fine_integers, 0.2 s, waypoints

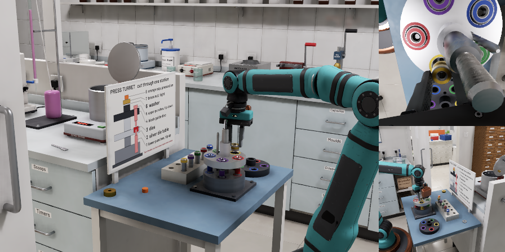R 429 -69 960, 1 -1 -100, 91 41 0, 29. Camera -548 1196 1442, 67 -70 -26, -72 -69 1
42894,-6911,96004,17057,26284,-35,2866

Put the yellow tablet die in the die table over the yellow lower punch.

42868,-6915,94597,17058,26274,-37,42
